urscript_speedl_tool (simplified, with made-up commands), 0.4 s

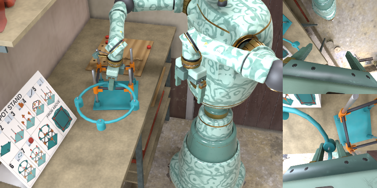R -167 1018 1229, -18 98 2, 9 -1 100, 36. L 141 849 978, 0 100 0, 57 0 -82, 110. Base. Camera 1228, -2 66 75, 100 4 0

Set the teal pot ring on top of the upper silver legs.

right: speedl(in_tool([0.094, 0.162, -0.105, 0.12, 0.00, -0.70]), a=5)
right: rq_move(196)
left: speedl(in_tool([0.000, 0.000, 0.000, 0.00, 0.00, 0.00]), a=5)
left: rq_move(0)
set_base([0.000, 0.000, 0.000])
